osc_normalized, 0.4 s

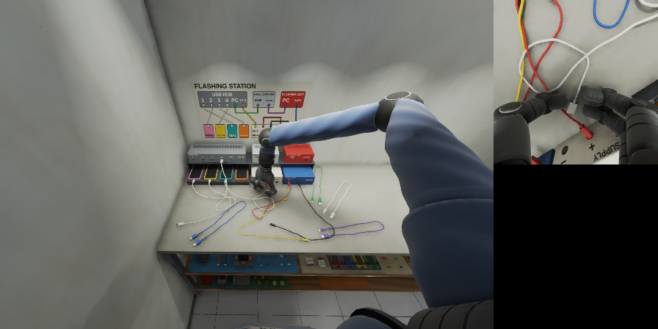R 746 -208 21, 0 0 -100, 78 63 0, 22, tips 0 -23 159, 15 21 160, -15 22 160. Base. Camera 142 -19 759, 75 -11 -65, -15 -99 0

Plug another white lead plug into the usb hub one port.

[0.033, -0.079, -0.073, 0.052, -0.067, 0.149, 0.70, 0.000, 0.000, 0.000, 0.000, 0.000, 0.000, 0.000, 0.000, 0.000, 0.000, 0.000, 0.001]
